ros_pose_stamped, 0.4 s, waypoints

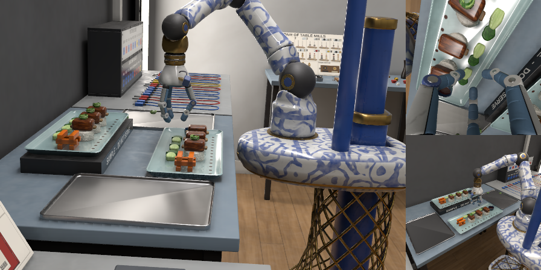R 421 149 101, -2 1 -100, 100 -5 -2, 37, tips 0 -26 147, 23 14 147, -23 13 147. Base. Camera 281 1666 450, 4 -97 -26, -100 -5 5
pose: {position: {x: 0.4212, y: 0.1491, z: 0.1010}, orientation: {x: -0.725, y: -0.688, z: 0.006, w: 0.009}}
gripper: {position: 0.0371}
thumb: {thumb_x: 0.0000, thumb_y: -0.0265, thumb_z: 0.1467}
index: {index_x: 0.0230, index_y: 0.0135, index_z: 0.1469}
middle: {middle_x: -0.0230, middle_y: 0.0131, middle_z: 0.1468}
base: {forward: 0.0000, left: 0.0000, turn_left: 0.000}

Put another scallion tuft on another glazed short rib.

pose: {position: {x: 0.4968, y: 0.0258, z: 0.1007}, orientation: {x: -0.713, y: -0.702, z: 0.004, w: 0.006}}
gripper: {position: 0.0368}
thumb: {thumb_x: 0.0000, thumb_y: -0.0263, thumb_z: 0.1467}
index: {index_x: 0.0231, index_y: 0.0138, index_z: 0.1468}
middle: {middle_x: -0.0234, middle_y: 0.0132, middle_z: 0.1471}
